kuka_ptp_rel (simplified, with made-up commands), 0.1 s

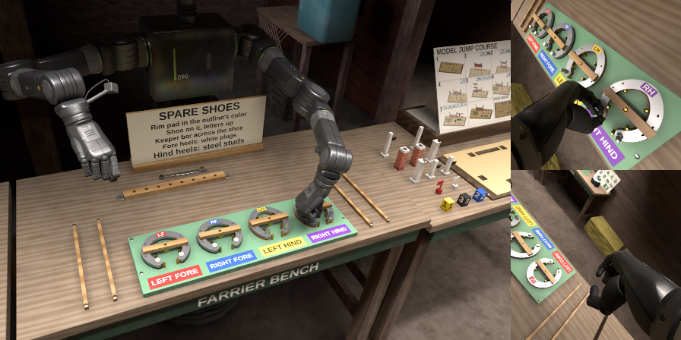R joints 90 66 -72 92 87 -71 6, 524 -357 301, 0 1 -100, 94 35 0, 10, tips 17 29 106, 17 65 108, 7 43 74, -10 40 66, -22 39 59. L joints 70 20 -66 43 80 -85 -83, 581 213 56, 8 37 -93, 19 91 38, 6, tips 15 -34 124, 24 -55 126, 5 -55 124, -10 -42 56, -22 -42 51. Torso joints 380. Base. Camera 1368 -402 920, -72 37 -59, 40 91 7

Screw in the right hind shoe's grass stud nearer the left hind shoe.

L: PTP_REL {A1 0.48, A2 -0.91, A3 -0.86, A4 -1.13, A5 -0.29, A6 -2.56, A7 -11.82}
L: GRIP(0.0)
